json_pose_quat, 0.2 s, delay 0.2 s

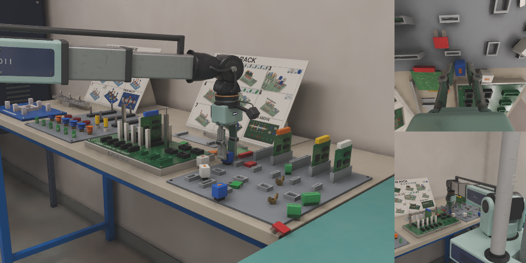R 709 -293 35, -1 -4 -100, -100 -1 1, 28. Base. Camera -149 -1077 390, 67 70 -25, 73 -69 0
{"arm": {"position": [0.709, -0.293, 0.035], "rotation": [0.015, 0.709, -0.705, 0.011], "gripper": 0.028}, "base": [0.000, 0.000, 0.000]}

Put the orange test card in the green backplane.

{"arm": {"position": [0.735, -0.312, 0.079], "rotation": [0.013, 0.814, -0.581, 0.007]}}
